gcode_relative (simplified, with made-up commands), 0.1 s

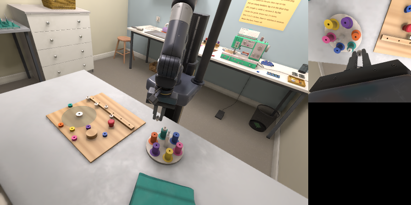R 434 149 119, -1 -1 -100, 37 -93 1, 17. Base. Camera 889 354 546, -72 -37 -58, -54 83 14

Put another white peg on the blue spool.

G91 G1 X-5.6 Y19.3 Z-1.9 A0.1 B0.0 C2.8 S10.7
